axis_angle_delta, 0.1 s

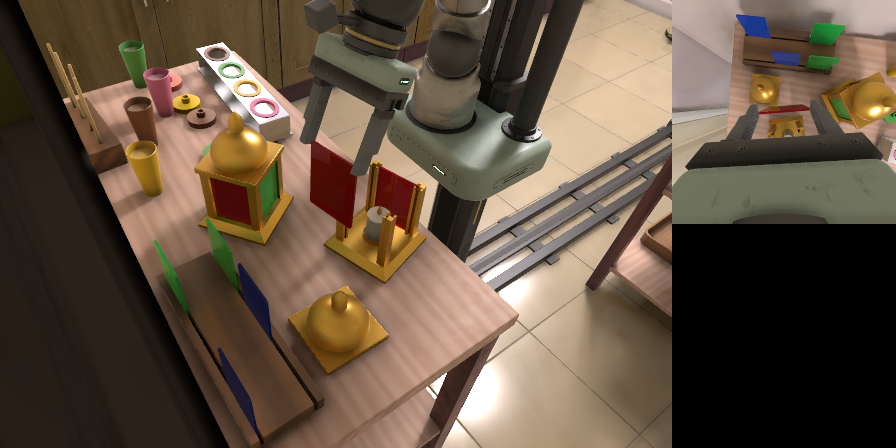R 542 276 254, 41 9 -91, 21 -98 0, 75. Camera 824 664 632, -41 -55 -73, -82 57 3

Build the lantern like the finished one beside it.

position: -4.5 -0.4 -0.1; rotation: -0.03 0.14 0.99 3.5; gripper: 6.9
